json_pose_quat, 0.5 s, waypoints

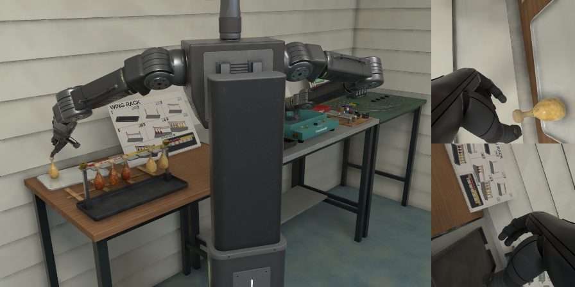R 520 -328 1061, 57 -3 -82, 56 74 37, 50, tips 12 8 105, 20 71 105, 5 70 105, -8 34 55, -18 33 50. L 579 604 977, 17 60 -78, -96 27 0, 24, tips 13 -14 105, 13 -64 106, 5 -36 62, -8 -34 55, -18 -33 50. Base. Camera -1109 313 1534, 92 -21 -32, -23 -97 -2
{"right": {"position": [0.520, -0.328, 1.061], "rotation": [0.284, 0.347, 0.889, 0.096], "gripper": 0.050, "thumb": [0.012, 0.008, 0.105], "index": [0.020, 0.071, 0.105], "middle": [0.005, 0.070, 0.105], "ring": [-0.008, 0.034, 0.055], "little": [-0.018, 0.033, 0.050]}, "left": {"position": [0.579, 0.604, 0.977], "rotation": [0.264, -0.569, 0.752, 0.201], "gripper": 0.024, "thumb": [0.013, -0.014, 0.105], "index": [0.013, -0.064, 0.106], "middle": [0.005, -0.036, 0.062], "ring": [-0.008, -0.034, 0.055], "little": [-0.018, -0.033, 0.050]}, "base": [0.000, 0.000, 0.000]}

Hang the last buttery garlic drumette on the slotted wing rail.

{"right": {"position": [0.521, -0.328, 1.061]}, "left": {"position": [0.584, 0.620, 0.956], "rotation": [0.265, -0.569, 0.752, 0.202], "gripper": 0.010, "thumb": [0.013, -0.022, 0.105], "index": [0.013, -0.053, 0.106]}}
